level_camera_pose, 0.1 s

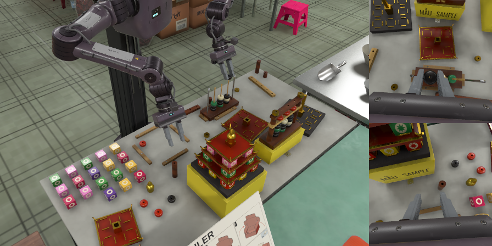R -30 851 837, 26 87 -42, -85 0 -53, 38. L 198 813 1205, 32 87 -39, -77 0 -64, 27. Base. Camera 1812, 0 67 74, 100 0 0
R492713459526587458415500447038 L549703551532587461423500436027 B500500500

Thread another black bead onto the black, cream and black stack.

R489718447526587457415499448038 L550703551532587461423500436000
